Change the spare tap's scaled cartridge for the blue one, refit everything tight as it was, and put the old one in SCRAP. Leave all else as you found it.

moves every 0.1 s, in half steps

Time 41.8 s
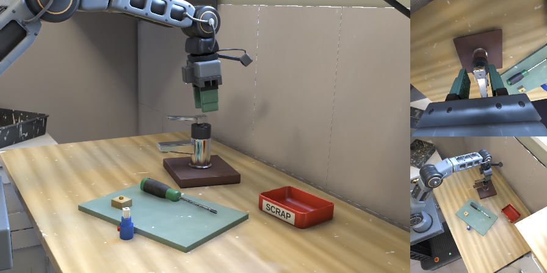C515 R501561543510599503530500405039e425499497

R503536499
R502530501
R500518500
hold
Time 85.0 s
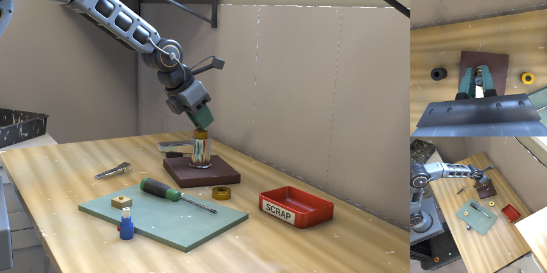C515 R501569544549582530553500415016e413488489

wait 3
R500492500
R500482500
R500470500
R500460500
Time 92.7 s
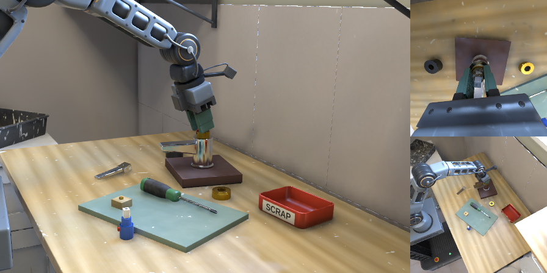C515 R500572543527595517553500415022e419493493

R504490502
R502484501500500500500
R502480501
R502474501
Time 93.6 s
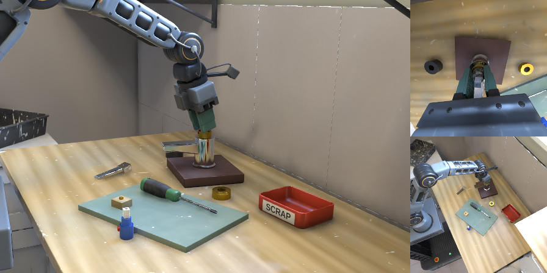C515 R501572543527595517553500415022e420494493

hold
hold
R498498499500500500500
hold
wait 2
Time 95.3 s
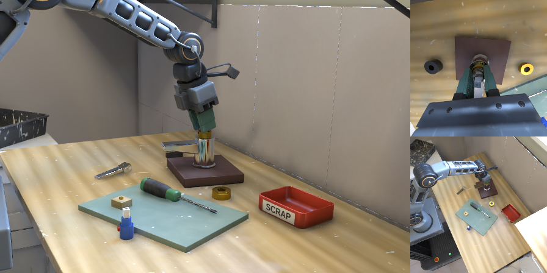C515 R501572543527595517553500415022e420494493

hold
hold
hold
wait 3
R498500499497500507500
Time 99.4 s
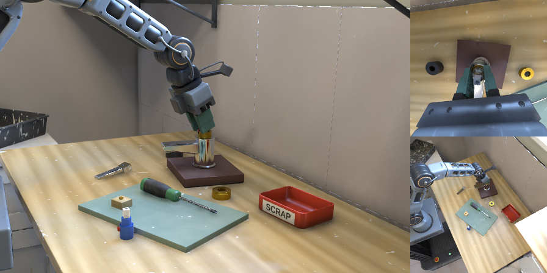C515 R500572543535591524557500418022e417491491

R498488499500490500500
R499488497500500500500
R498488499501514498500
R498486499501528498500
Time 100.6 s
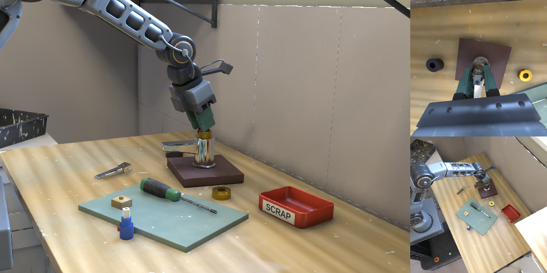C515 R500571543533591526563500422022e417491491

R497486496501486498500
R497490496501506498500
R496490498500520500500
R496490498502526501500
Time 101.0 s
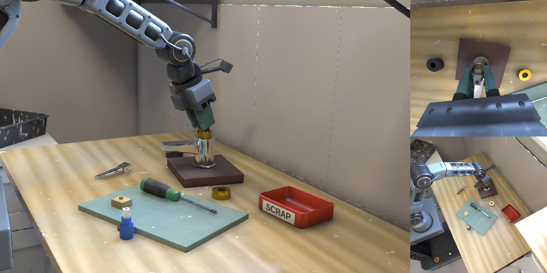C515 R500570543534591524558500418022e416490490

R498492499503518499500
hold
hold
R498492499499516502500
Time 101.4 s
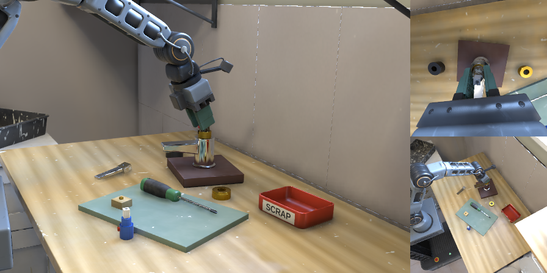C515 R500570543536590523554500416022e416490491

R498490499499530502500
R498488499499532502500
R498486499499526502500
R498484499499502502500
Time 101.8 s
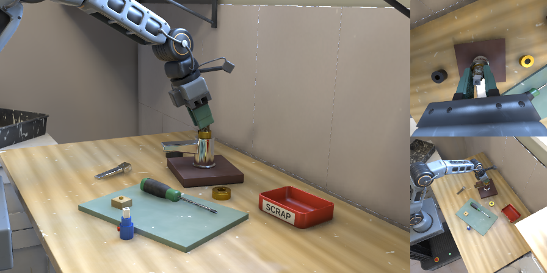C515 R500569543538592513534500406022e416491493

R498482499501480503500
R498480499500470500500
R496478498500470500500
R496486498498482504500
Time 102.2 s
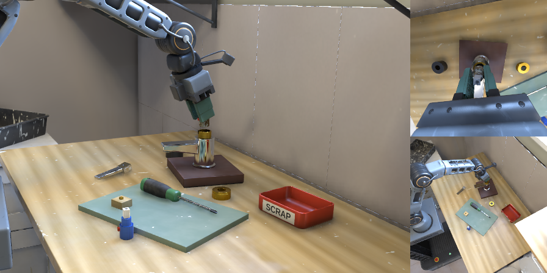C515 R500566543534592520551500414022e416490491

R501486498
R498490499
hold
hold
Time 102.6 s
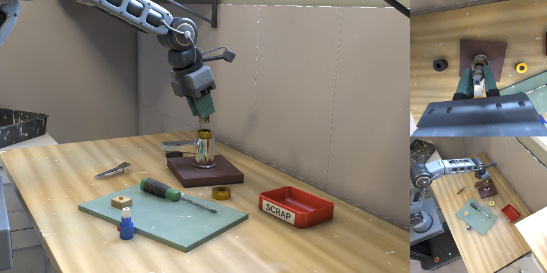C515 R500563543532592520553500415022e415490490

R512502479500504500500
R528500456499508502500
R545498431499512502500
R554498415499514502500
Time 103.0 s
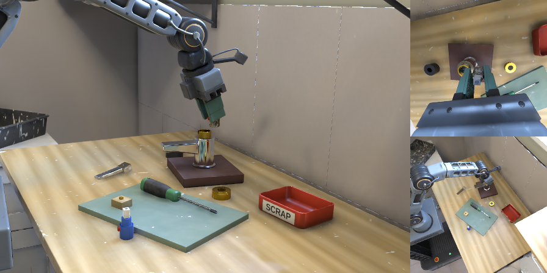C515 R507563531532593518547500412022e418490488

R560500407500516500500
R561500405500518500500
R561498405500518500500
R561498405498516499500
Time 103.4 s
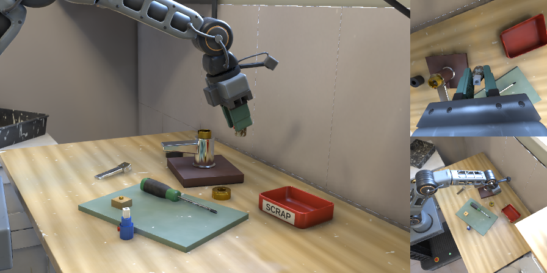C515 R521563510534593514536501407022e424493482

R562502403498516499500
R561508405500518500500
R560518407500520500500
R558530412498520499500
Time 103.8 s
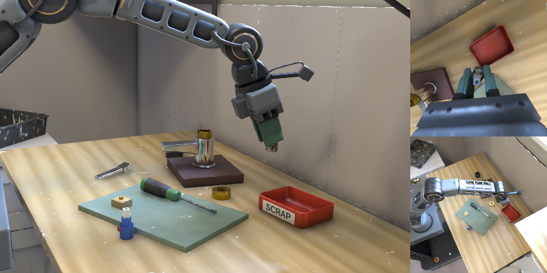C515 R534566489535593509522501402022e433499475

R542556436499520497500
R525578463501518498500
R510574485500514500500
R502552496498508499500
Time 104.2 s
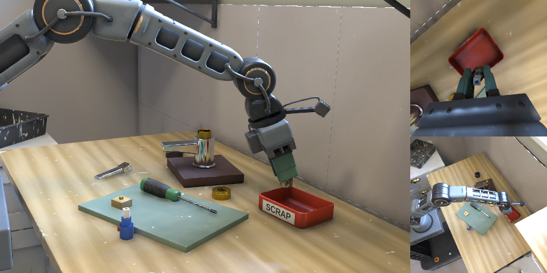C515 R539581481536593504510501401022e440507473

R497526501499504497500
hold
R500500500
hold
R504502502
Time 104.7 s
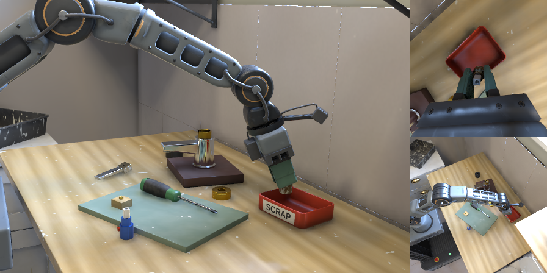C515 R539583482538593504509500400022e441507473

R520510510501498503500
R536522517
R531542515500498500500
R514552507
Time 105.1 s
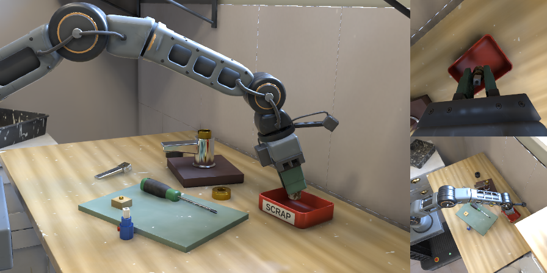C515 R544587484536593504510501401022e446515474

R505542503
R502528501500500500510
R500514500500500500508
hold
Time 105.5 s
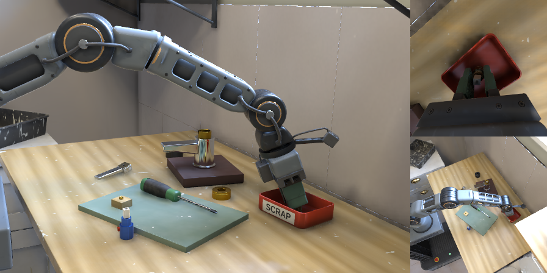C515 R545595485537593504511500401022e448518475

hold
hold
hold
hold
hold
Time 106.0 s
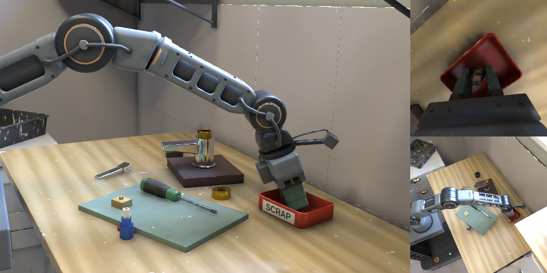C515 R545595484537593504511501401030e448519475

R498476499
R498454499
R493446497
R481454493499498502500
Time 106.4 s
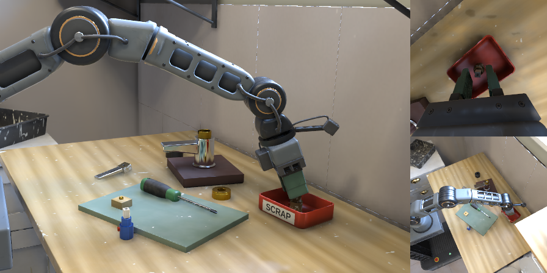C515 R544587484537593504511500401030e445515474

R448470479497496507500
R416488466497494512500
R399496460496490513500
R391498459495490515500
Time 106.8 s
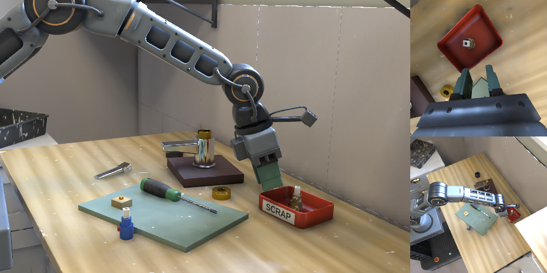C515 R528583478530595504516499401030e436501471

R388500457494490517500
R388500455494490517500
R388498455497490516500
R388498457497490516500
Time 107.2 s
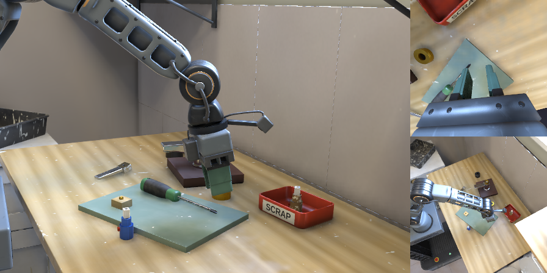C515 R504583468519598502523498403030e422489468

R388498457497490516500
R389498458496488518500
R392498457497490516500
R399498460497490516500
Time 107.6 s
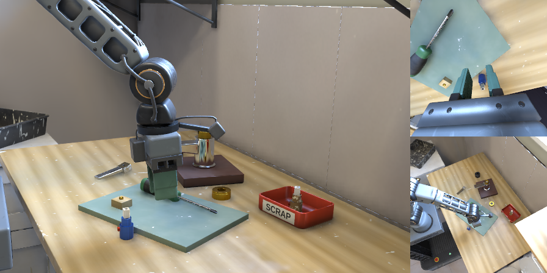C515 R479582459507600501531499405030e407482465

R419500470498492513500
R443500479500494509500
R470500488499498506500
hold
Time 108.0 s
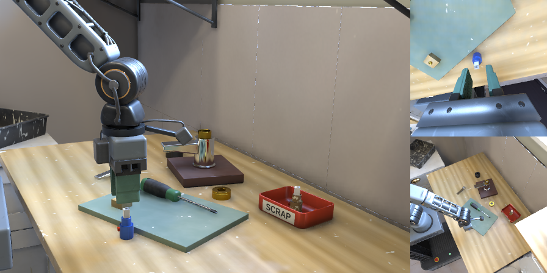C515 R466582454500600500535500406030e400480464

hold
hold
R509516509500496500500
R515534514500492500500
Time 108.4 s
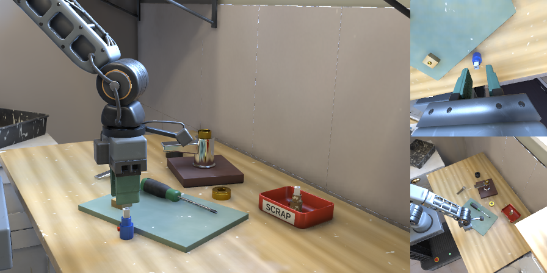C515 R467583455500600500536500407030e401480464

R513538511
R505532504
R499520502
hold
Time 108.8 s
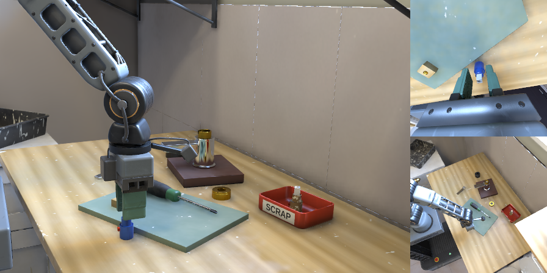C515 R468590456500600500539500408030e407482464

hold
R500498500500500500470
R500500500
hold
hold
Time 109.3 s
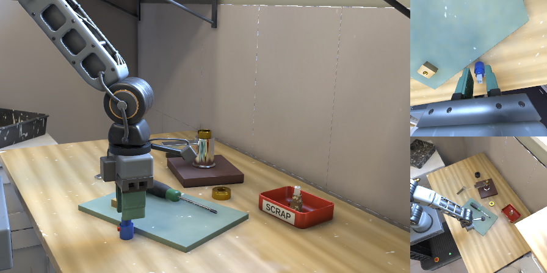C515 R468590456500600500538500408026e407482464

hold
hold
hold
hold
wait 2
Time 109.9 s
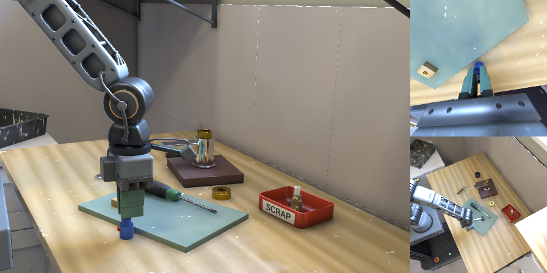C515 R468590456500600500538500408009e407482464

R500480500
R500456500
R500434500
R501420503
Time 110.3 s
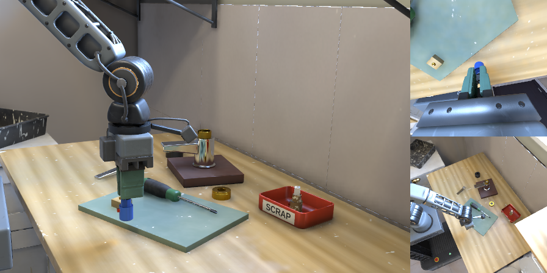C515 R468579457500600500538500408009e401480465

R508412520500502500500
R516414541500504500500
R528436567
R535460588500502500500
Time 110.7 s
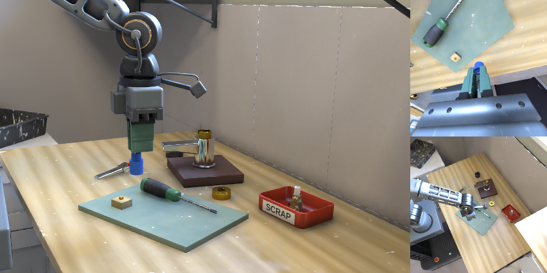C515 R473563468500600500537500407009e395478467

R539478599502504501500
R538486601
R540494601500502500500
R540498601500502500500
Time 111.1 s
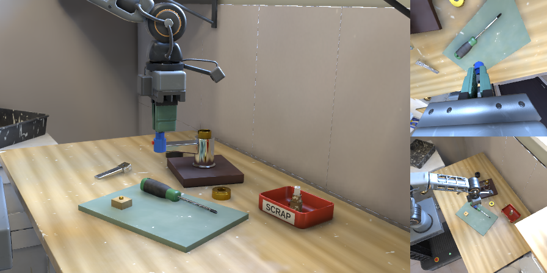C515 R480560487500600499535499406009e402480472

R542500602503502499500
R542502602503504499500
R539504603
R539504603500502500500
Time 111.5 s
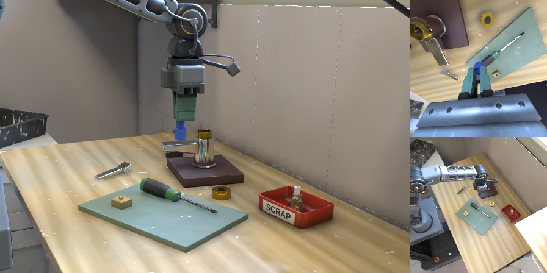C515 R490560513500600500532500405009e413486481

R542504602500502500500
R542504602
R540504601503502499500
R538504596503504499500
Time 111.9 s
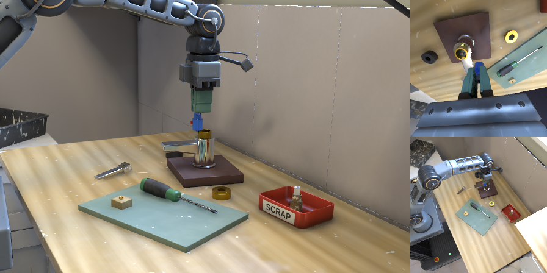C515 R499560535499600500531500405009e424497493

R531504575
R520504550
R511502523
hold
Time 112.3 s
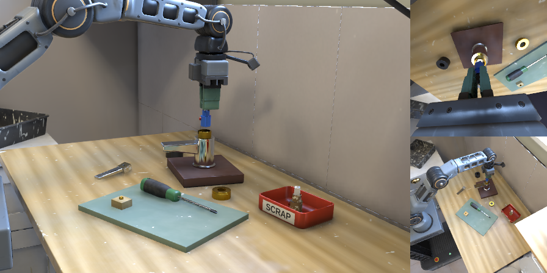C515 R503561544500600500530500405009e431506500

R500500500500500500500
hold
hold
R498504499
R497508496
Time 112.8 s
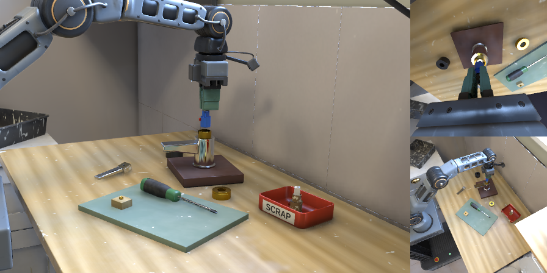C515 R503561544500600500530500405009e430506500

R497510496498502499500
R498510499
R499512502
R500512500
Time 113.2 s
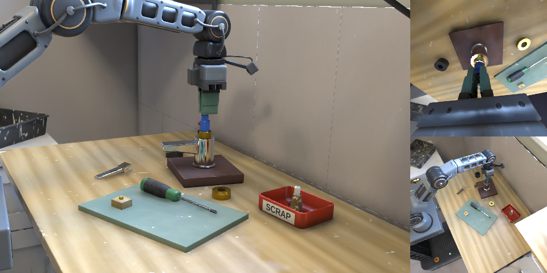C515 R502564544500600499529499404009e430506500

R501512498
R500512500
R500516500500500500500
R500520500
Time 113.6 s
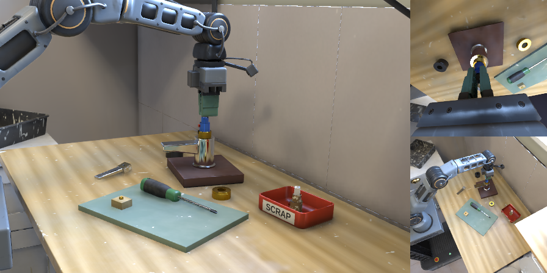C515 R502565544501600500529500404009e430506500

R500522500
R500524500
R500524500
R500522500
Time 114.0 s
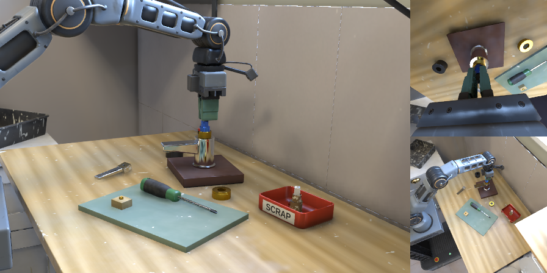C515 R502567544501600500529499404009e430506500

R500522500
R500522500
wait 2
R500508500
R500504500500500500517
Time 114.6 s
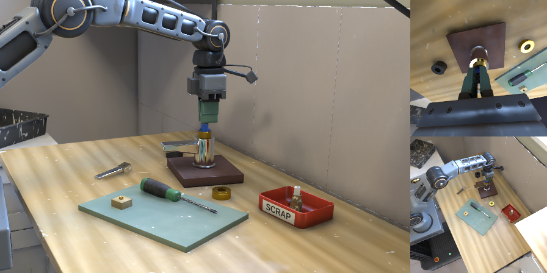C515 R502568544501600500529500404009e431506500

R500502500
R500500500
hold
hold
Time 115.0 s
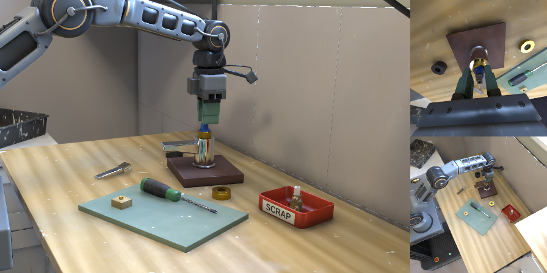C515 R502569544501600500529500404025e430506500

hold
hold
hold
R500482496500498500500
R502466487500494500530
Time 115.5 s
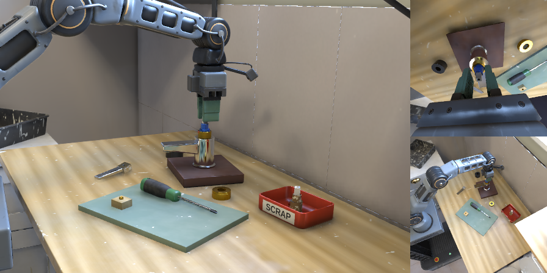C515 R502566543501600500530500405026e430506500

R508472460500480500500
R516488430500466500500
R519496409499456502500
R519500400499450502500
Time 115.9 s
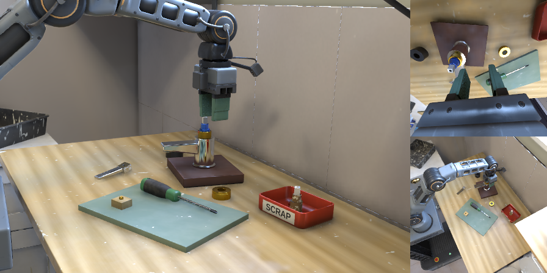C515 R506563527500600500555500417044e429501493

R520512399500444500500
R520528403500440500500
R515556427500438500500
R510582452500438500500
